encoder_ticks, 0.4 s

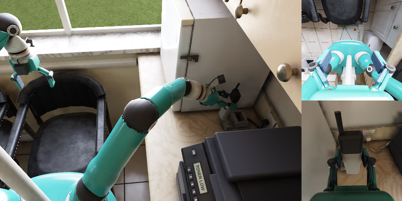R joints 42 11 95 -99 50 -70, 337 -748 1068, -3 -92 -40, -100 4 -2, 46. L joints -48 26 62 -14 107 46, 371 -13 1189, 0 0 -100, 0 -100 0, 96. Torso joints 474. Camera -252 -362 1755, 67 -6 -74, -9 -100 0
2530,2177,3131,917,2618,1257,46,1502,2346,2749,1890,3263,2568,96,474

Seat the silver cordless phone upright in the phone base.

2591,2301,3007,750,2596,1351,30,1502,2346,2750,1890,3263,2567,96,474
